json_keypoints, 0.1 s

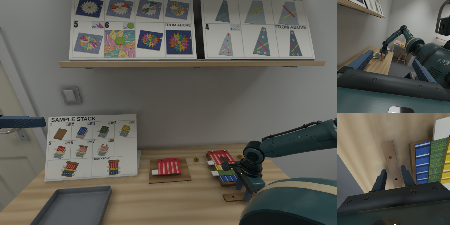R 238 -499 27, -1 -1 -100, 88 -48 0, 40. L 397 61 414, -39 -92 -7, -92 39 3, 110. Base. Camera 106 -52 535, 76 -51 -39, -56 -83 0
{"right": {"points": [238.5, -498.5, 146.6, 211.3, -485.2, 26.6, 263.9, -513.8, 26.5]}, "left": {"points": [443.8, 170.9, 422.6, 337.0, 86.2, 416.1, 456.6, 35.4, 412.5]}, "base": [0.0, 0.0, 0.000]}

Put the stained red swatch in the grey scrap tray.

{"right": {"points": [238.3, -500.6, 167.8, 211.2, -483.8, 47.8, 267.3, -514.2, 47.8]}, "left": {"points": [443.9, 170.9, 422.8, 337.1, 86.2, 416.3, 456.7, 35.4, 412.7]}, "base": [-0.1, 0.1, 0.000]}
